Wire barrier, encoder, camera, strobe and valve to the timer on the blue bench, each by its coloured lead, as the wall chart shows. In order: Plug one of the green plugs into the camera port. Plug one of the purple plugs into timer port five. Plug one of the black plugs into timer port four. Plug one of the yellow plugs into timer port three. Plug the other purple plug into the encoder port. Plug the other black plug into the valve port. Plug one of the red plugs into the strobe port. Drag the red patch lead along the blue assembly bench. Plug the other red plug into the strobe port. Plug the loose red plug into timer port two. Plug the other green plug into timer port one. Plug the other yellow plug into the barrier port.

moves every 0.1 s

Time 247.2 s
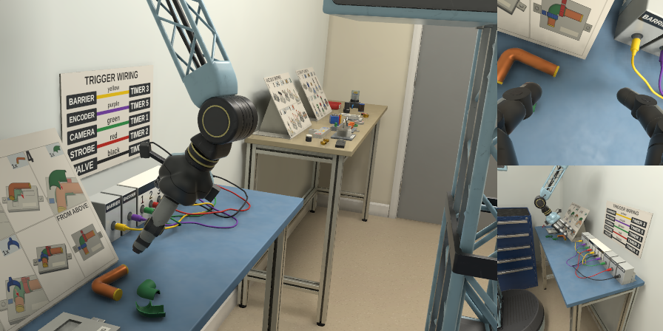C514 R457597497449583523512480597095t500439677i530625657m500558678r470625657e449436512

R497505486500497497500
R497505487500497497500
R498504491
R499501496
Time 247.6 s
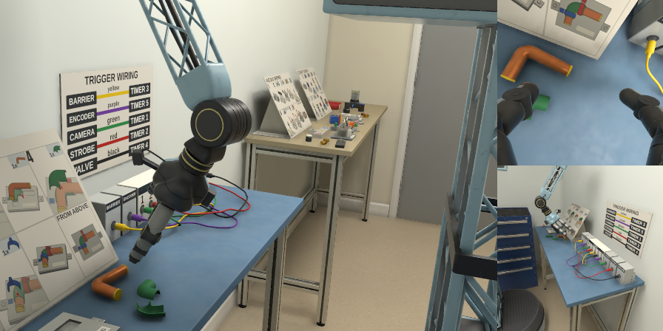C514 R456599493451585522508479597098t500438676i530625657m500559678r470625657e447436506

hold
hold
hold
R494511499498501492500
R489521498495502486500
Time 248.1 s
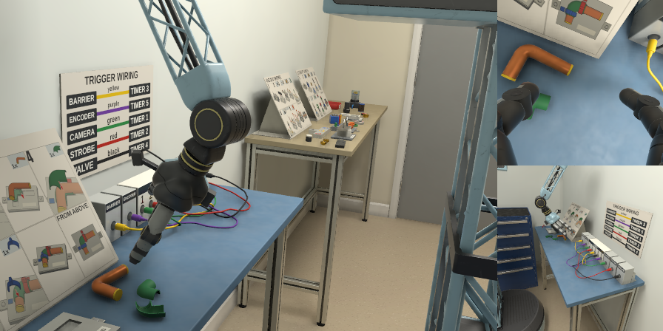C514 R456600493454586522508480598098t500438676i530625657m500560678r470625657e447435506

R487526497495503486500
R492525497496502489500
R496522497
R499518498
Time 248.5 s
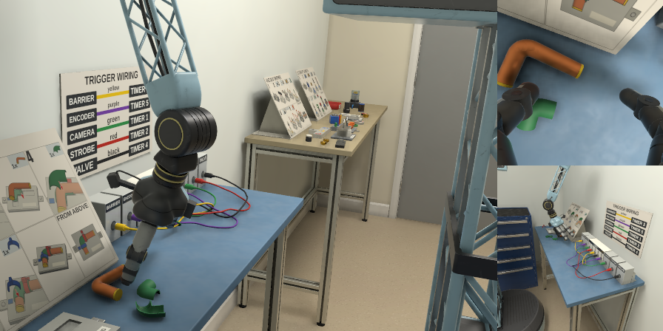C514 R452610491468593518508484598098t500438676i530625657m500560678r470625657e446436504

R504511496
R507504493
R511501492
R512500493
